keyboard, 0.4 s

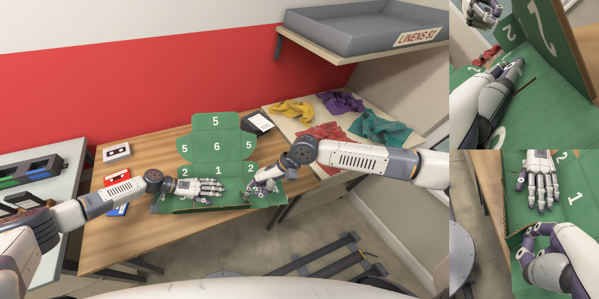R 141 567 260, 9 91 -41, -89 26 38, 0, tips 33 78 94, 27 108 121, 6 41 64, -10 37 59, -22 38 54. L -89 695 309, 45 89 -1, -89 45 0, 30, tips 55 -104 74, 26 -144 96, 4 -155 101, -18 -145 97, -40 -123 85. Base. Camera 1379, 0 76 65, 100 0 0

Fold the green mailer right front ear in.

R> a27 f11 s30 index 1 -1 1 L> x3 middle 0 1 0 ring 0 1 1 little 0 -1 0
